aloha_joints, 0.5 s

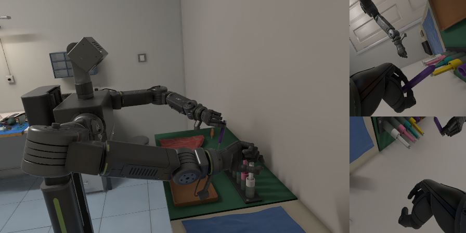R joints 8 108 -24 111 -52 -22 68, 560 -483 242, 84 -54 -4, 54 84 2, 13, tips 14 22 91, 14 57 92, 6 37 63, -8 34 55, -18 33 50. L joints 86 26 -92 95 -27 -4 44, 591 -114 203, 84 -49 -23, 43 86 -25, 5, tips 14 -25 90, 15 -49 91, 5 -38 52, -9 -35 47, -18 -35 43. Torso joints 662. Base. Camera 288 -980 564, 11 94 -32, 99 -14 -7
[1.503, 0.458, -1.604, 1.666, -0.475, -0.069, 0.760, 0.07, 0.014, -0.025, 0.090, 0.015, -0.049, 0.091, 0.005, -0.038, 0.052, -0.009, -0.035, 0.047, -0.018, -0.035, 0.043, 0.138, 1.893, -0.424, 1.938, -0.904, -0.379, 1.185, 0.16, 0.014, 0.022, 0.091, 0.014, 0.057, 0.092, 0.006, 0.037, 0.063, -0.008, 0.034, 0.055, -0.018, 0.033, 0.050, 0.662, 0.000, 0.000, 0.000]

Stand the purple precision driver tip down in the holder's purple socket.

[1.262, 0.285, -1.233, 1.303, -0.660, 0.496, 0.367, 0.00, 0.015, -0.031, 0.088, 0.016, -0.044, 0.089, 0.005, -0.037, 0.053, -0.009, -0.035, 0.047, -0.018, -0.034, 0.044, 0.139, 1.894, -0.426, 1.940, -0.904, -0.381, 1.185, 0.16, 0.014, 0.021, 0.091, 0.014, 0.057, 0.092, 0.006, 0.037, 0.062, -0.008, 0.034, 0.055, -0.018, 0.033, 0.049, 0.662, 0.000, 0.000, 0.000]
